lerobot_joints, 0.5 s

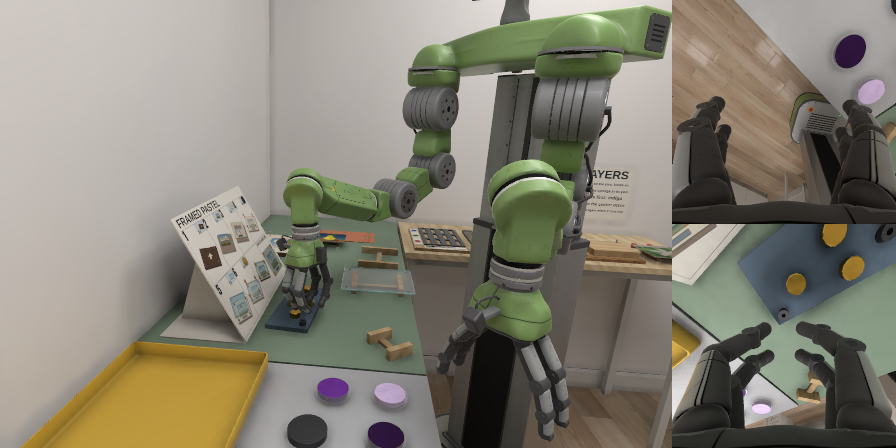R joints -16 -11 67 51 134 136 -57, 485 -61 73, -3 7 -100, -92 -40 0, 26, tips 18 -21 147, 18 21 146, -18 21 147, -18 -20 146. L joints 31 -27 87 54 61 -150 131, 411 394 139, 0 0 -100, 17 -98 0, 126, tips 18 74 147, 18 -74 147, -18 -74 147, -18 74 147. Torso joints 719. Base. Camera 823 708 478, -44 -86 -26, -89 45 4
{"right_j1.pos": -16.1, "right_j2.pos": -11.4, "right_j3.pos": 66.6, "right_j4.pos": 50.9, "right_j5.pos": 133.6, "right_j6.pos": 135.7, "right_j7.pos": -57.0, "right_grip.pos": 21, "right_thumb_x.pos": 18.5, "right_thumb_y.pos": -21.1, "right_thumb_z.pos": 146.7, "right_index_x.pos": 18.4, "right_index_y.pos": 21.4, "right_index_z.pos": 146.4, "right_middle_x.pos": -18.4, "right_middle_y.pos": 20.8, "right_middle_z.pos": 146.7, "right_ring_x.pos": -18.4, "right_ring_y.pos": -20.3, "right_ring_z.pos": 146.2, "left_j1.pos": 30.6, "left_j2.pos": -26.7, "left_j3.pos": 86.7, "left_j4.pos": 53.6, "left_j5.pos": 61.5, "left_j6.pos": -149.6, "left_j7.pos": 130.8, "left_grip.pos": 100, "left_thumb_x.pos": 18.4, "left_thumb_y.pos": 74.0, "left_thumb_z.pos": 146.6, "left_index_x.pos": 18.4, "left_index_y.pos": -74.1, "left_index_z.pos": 146.5, "left_middle_x.pos": -18.4, "left_middle_y.pos": -74.1, "left_middle_z.pos": 146.5, "left_ring_x.pos": -18.4, "left_ring_y.pos": 74.1, "left_ring_z.pos": 146.5, "t1.pos": 719.0, "forward.pos": 0.0, "left.pos": 0.0, "turn_left.pos": 0.0}

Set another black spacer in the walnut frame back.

{"right_j1.pos": -16.3, "right_j2.pos": -10.6, "right_j3.pos": 62.0, "right_j4.pos": 52.0, "right_j5.pos": 136.7, "right_j6.pos": 131.1, "right_j7.pos": -54.0, "right_grip.pos": 21, "right_thumb_x.pos": 18.5, "right_thumb_y.pos": -21.3, "right_thumb_z.pos": 146.7, "right_index_x.pos": 18.4, "right_index_y.pos": 21.8, "right_index_z.pos": 146.5, "right_middle_x.pos": -18.4, "right_middle_y.pos": 21.1, "right_middle_z.pos": 146.8, "right_ring_x.pos": -18.4, "right_ring_y.pos": -20.5, "right_ring_z.pos": 146.3, "left_j1.pos": 30.6, "left_j2.pos": -26.6, "left_j3.pos": 86.7, "left_j4.pos": 53.6, "left_j5.pos": 61.5, "left_j6.pos": -149.6, "left_j7.pos": 130.8, "left_grip.pos": 100, "left_thumb_x.pos": 18.4, "left_thumb_y.pos": 74.0, "left_thumb_z.pos": 146.6, "left_index_x.pos": 18.4, "left_index_y.pos": -74.1, "left_index_z.pos": 146.5, "left_middle_x.pos": -18.4, "left_middle_y.pos": -74.1, "left_middle_z.pos": 146.5, "left_ring_x.pos": -18.4, "left_ring_y.pos": 74.1, "left_ring_z.pos": 146.5, "t1.pos": 719.0, "forward.pos": 0.0, "left.pos": 0.0, "turn_left.pos": 0.0}
